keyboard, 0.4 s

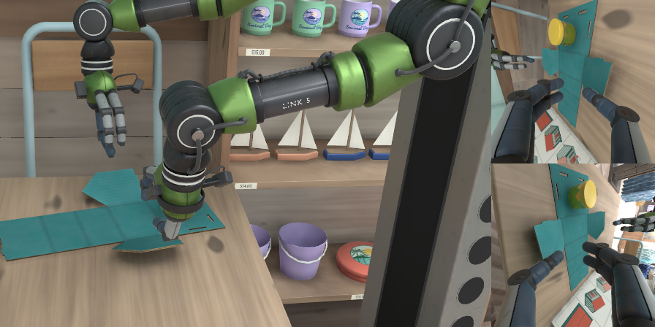R -205 533 1177, 32 66 -68, 28 -75 -60, 27, tips 0 -22 146, 12 22 146, -12 22 146. L -96 532 946, -32 66 68, 28 75 -60, 27, tips 0 22 145, 12 -22 147, -12 -22 146. Base. Camera 1384, 3 43 90, 100 -8 0

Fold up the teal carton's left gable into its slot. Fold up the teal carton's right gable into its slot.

R> a5 f47 w11 z2 thumb 0 -1 0 L> d5 f48 s11
